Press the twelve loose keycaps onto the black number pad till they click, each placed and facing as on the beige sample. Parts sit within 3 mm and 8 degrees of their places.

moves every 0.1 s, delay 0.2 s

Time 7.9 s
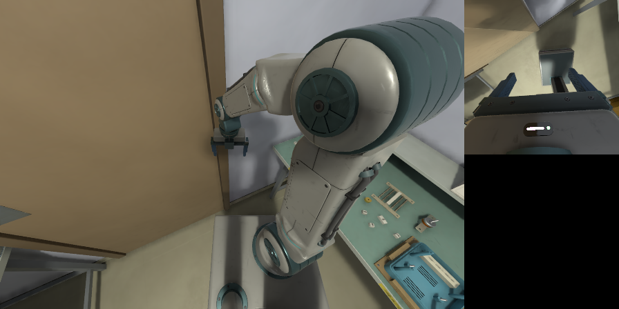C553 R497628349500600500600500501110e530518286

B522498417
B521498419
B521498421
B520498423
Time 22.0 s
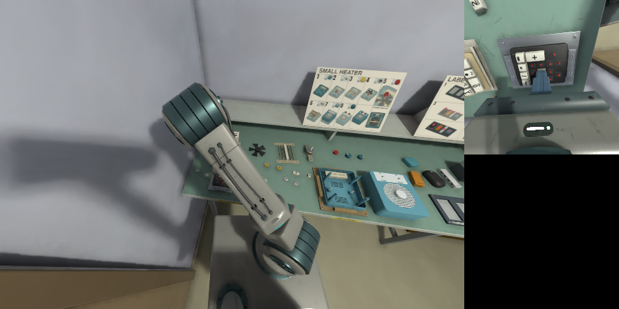C553 R484681355500600500487500401000e483547311

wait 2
R502501499500499500500
R507495498500497500513
R518486495500491502500
R529481492500485504528
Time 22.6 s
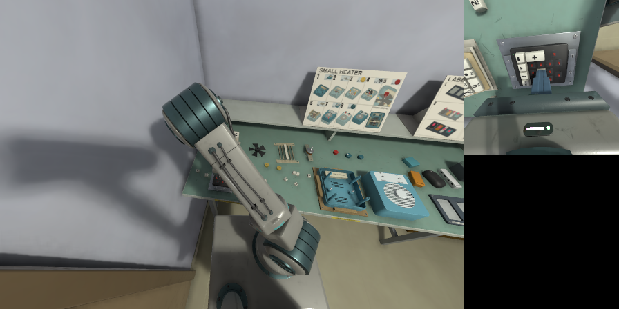C553 R484681355500600500488500401000e484546310

R541486489500480505500
R548493487499476505509
R552497485498473506500
R553499484498472506500
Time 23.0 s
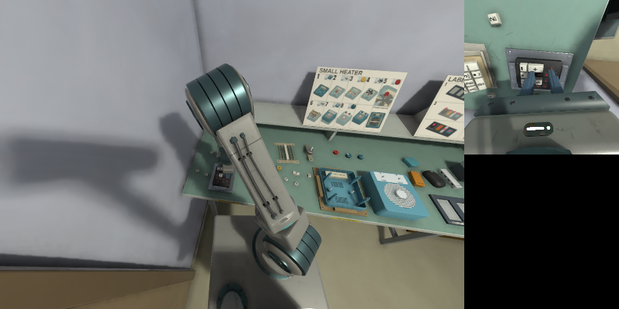C553 R496675352495600500508500400028e498538312

R553501484498473506500
R550503485497474505500
R543509486497478504500
R533514487497483503500
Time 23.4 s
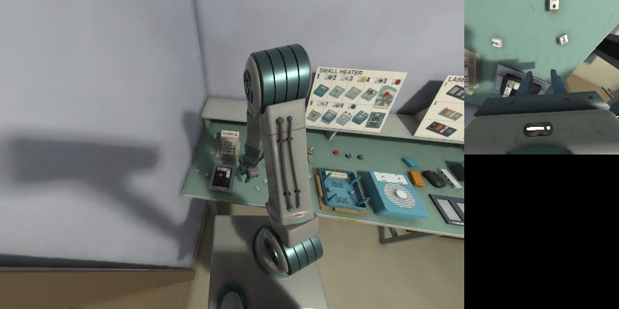C553 R518675346488599494546500411037e522534320

R519515491498489502500
R508512496499494501500
R502506498
R501502499
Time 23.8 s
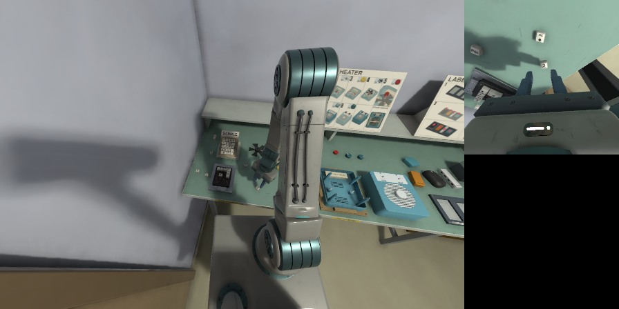C553 R533680341485598487568500426037e535537327

hold
hold
hold
R500509499500500500493
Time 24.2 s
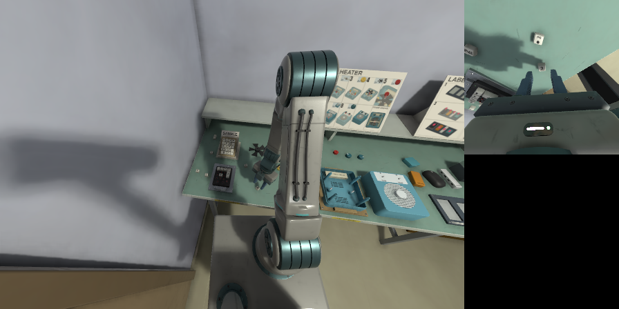C553 R534681340485598486569500428037e536538328

R499517497
R499518497
R498515497
R499510498
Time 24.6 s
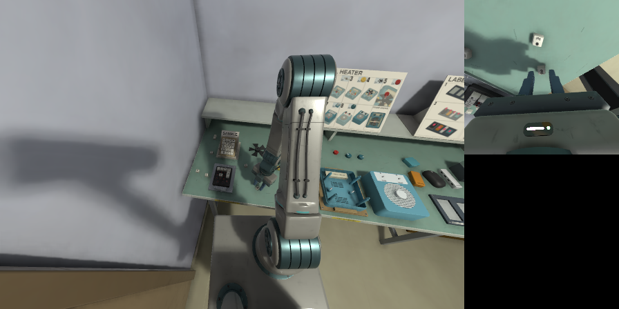C553 R533686339485598486569500428030e538541331

hold
R500501500
hold
R500500500500500500484
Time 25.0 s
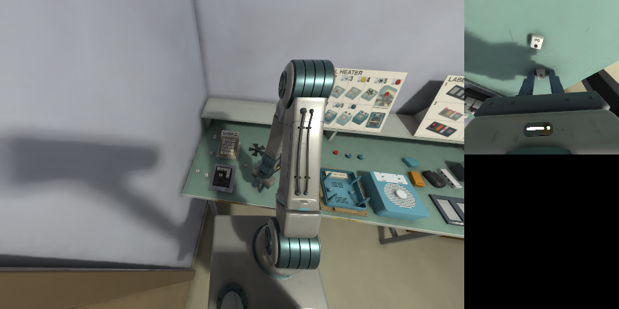C553 R533689339485598486569500428030e541544335

hold
hold
hold
R500500500500500500496
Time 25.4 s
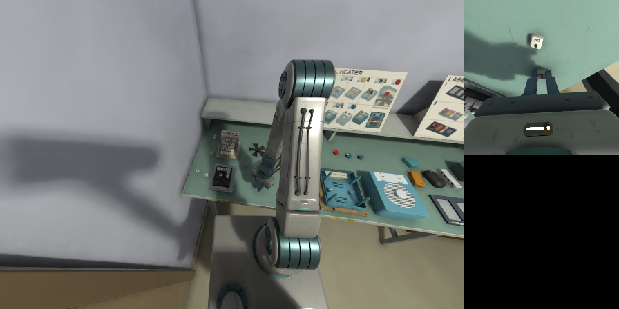C553 R533689339485598486569500428017e541544335

hold
hold
R501493501
R501484503
R498472505500498500500
